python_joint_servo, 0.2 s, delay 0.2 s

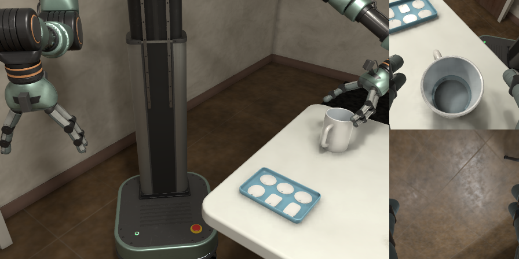R joints 27 0 87 0 -113 -90, 544 -236 210, 0 0 -100, 0 100 0, 126, tips 0 -75 146, 12 74 147, -12 74 147. L joints -4 54 46 108 -93 -39, 318 510 128, 14 -78 -61, -98 -17 0, 116, tips 0 67 146, 12 -66 147, -12 -66 147. Torso joints 822. Camera 1181 -3 632, -84 9 -53, 11 99 0
right.servo_j([0.465, -0.001, 1.512, -0.002, -1.977, -1.572])
right.gripper.move(0.126)
right.move_thumb(0.000, -0.075, 0.146)
right.move_index(0.012, 0.074, 0.147)
right.move_middle(-0.012, 0.074, 0.147)
left.servo_j([-0.062, 0.936, 0.795, 1.891, -1.629, -0.687])
left.gripper.move(0.116)
left.move_thumb(0.000, 0.067, 0.146)
left.move_index(0.012, -0.066, 0.147)
left.move_middle(-0.012, -0.066, 0.147)
torso.move(0.822)

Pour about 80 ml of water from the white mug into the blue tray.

right.servo_j([0.469, -0.001, 1.520, -0.002, -1.989, -1.572])
left.servo_j([-0.082, 0.949, 0.820, 1.912, -1.622, -0.675])
left.move_index(0.012, -0.066, 0.146)
left.move_middle(-0.012, -0.066, 0.146)
torso.move(0.779)
